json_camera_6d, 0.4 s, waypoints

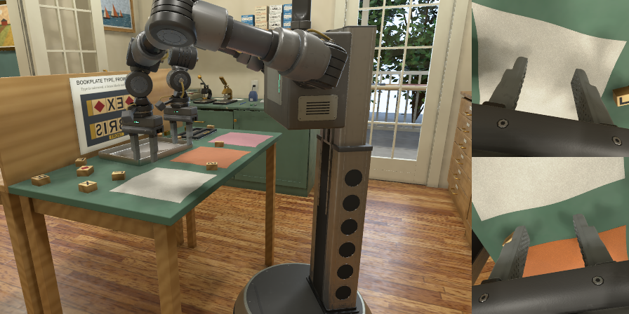R -188 -56 1170, 1 96 28, -90 -11 43, 50. L -263 -1 975, 1 96 28, -93 -9 36, 50. Base. Camera 384, -1 -96 -28
{"right": {"position": [-0.188, -0.056, 1.170], "rotation": [-0.441, 0.260, -0.859, -0.897, -0.113, 0.426], "gripper": 0.050}, "left": {"position": [-0.263, -0.001, 0.975], "rotation": [-0.373, 0.267, -0.889, -0.928, -0.092, 0.362], "gripper": 0.050}, "base": [0.000, 0.000, 0.000]}

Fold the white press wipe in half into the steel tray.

{"right": {"position": [-0.191, -0.048, 1.145], "rotation": [-0.379, 0.263, -0.887, -0.925, -0.093, 0.368], "gripper": 0.050}, "left": {"position": [-0.263, 0.001, 0.976], "rotation": [-0.372, 0.268, -0.889, -0.928, -0.093, 0.360], "gripper": 0.050}, "base": [0.000, 0.000, 0.000]}
